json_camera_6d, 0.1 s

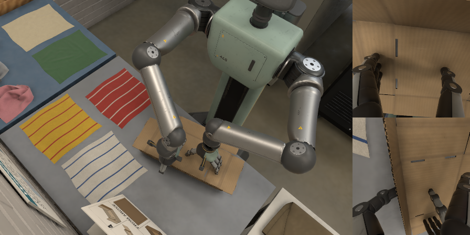R -28 179 1236, 2 32 95, 44 -85 28, 115, tips 0 -33 129, 23 102 130, 0 101 130, -23 102 130. L 119 193 1275, -8 51 85, -91 -39 15, 126, tips 0 76 145, 23 -74 146, 0 -74 147, -23 -74 147. Base. Camera 1202, 8 -50 -86
{"right": {"position": [-0.028, 0.179, 1.236], "rotation": [-0.897, -0.414, 0.156, 0.442, -0.853, 0.277], "gripper": 0.115, "thumb": [0.000, -0.033, 0.129], "index": [0.023, 0.102, 0.130], "middle": [0.000, 0.101, 0.130], "ring": [-0.023, 0.102, 0.130]}, "left": {"position": [0.119, 0.193, 1.275], "rotation": [-0.411, 0.763, -0.498, -0.908, -0.392, 0.148], "gripper": 0.126, "thumb": [0.000, 0.076, 0.145], "index": [0.023, -0.074, 0.146], "middle": [0.000, -0.074, 0.147], "ring": [-0.023, -0.074, 0.147]}, "base": [0.000, 0.000, 0.000]}

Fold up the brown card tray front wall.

{"right": {"position": [-0.024, 0.170, 1.238], "rotation": [-0.897, -0.413, 0.156, 0.441, -0.854, 0.276], "gripper": 0.115, "thumb": [0.000, -0.031, 0.129], "index": [0.023, 0.103, 0.128], "middle": [0.000, 0.100, 0.131], "ring": [-0.023, 0.103, 0.128]}, "left": {"position": [0.120, 0.199, 1.285], "rotation": [-0.410, 0.764, -0.499, -0.908, -0.394, 0.143], "gripper": 0.117, "thumb": [0.000, 0.065, 0.149], "index": [0.023, -0.070, 0.148], "middle": [0.000, -0.067, 0.149], "ring": [-0.023, -0.062, 0.151]}, "base": [0.000, 0.000, 0.000]}
